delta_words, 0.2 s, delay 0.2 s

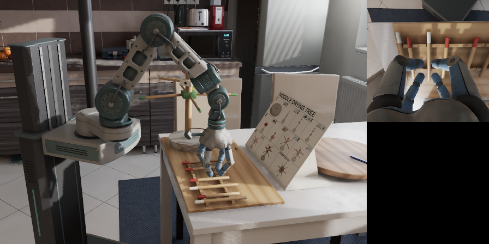R 117 590 1155, 0 100 0, 56 0 83, 33, tips 0 -26 157, 26 0 157, 0 26 157, -25 0 157. Base. Camera 1439, 0 34 94, 100 -1 0

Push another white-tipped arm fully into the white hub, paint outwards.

R right 1 down 4 away 1 tipaway 0t500500500i501500500m500500500r500500500 B500500500
